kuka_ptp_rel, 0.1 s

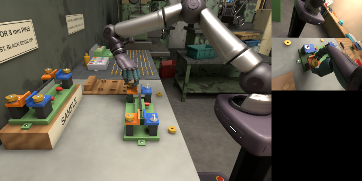R joints 44 52 38 62 -7 103 -142, 507 -175 100, 0 0 -100, -66 75 0, 32, tips 15 23 125, 24 70 125, 6 70 126, -10 40 66, -21 39 60. Torso joints 625. Base. Camera 502 531 408, -3 -90 -44, -100 2 1

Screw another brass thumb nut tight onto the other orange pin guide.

GRIP(30.5)
SET_thumb({thumb_x -0.1, thumb_y 4.0, thumb_z 0.2})
SET_index({index_x -0.1, index_y -2.1, index_z -0.2})
SET_middle({middle_x 0.5, middle_y -2.1, middle_z -0.3})
